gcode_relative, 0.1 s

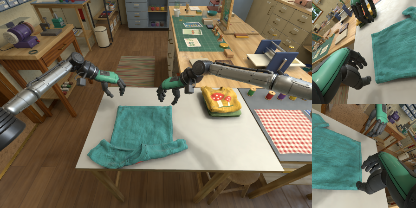R 543 -53 992, 1 4 -100, 40 92 4, 38, tips 15 20 124, 21 73 126, 4 73 126, -12 73 122, -28 75 110. L 600 191 980, 4 -8 -100, -29 95 -9, 30, tips 15 -24 124, 21 -69 125, 4 -69 125, -13 -70 121, -28 -72 109. Base. Head 0 46. Camera 87 0 1453, 69 0 -73, 0 -100 0

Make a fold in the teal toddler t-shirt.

T1 G91 G1 X13.1 Y-1.7 Z-4.9 A0.6 B-0.2 C1.4 S38.2
T2 G91 G1 X0.0 Y0.0 Z0.0 A0.0 B0.0 C0.0 S30.0
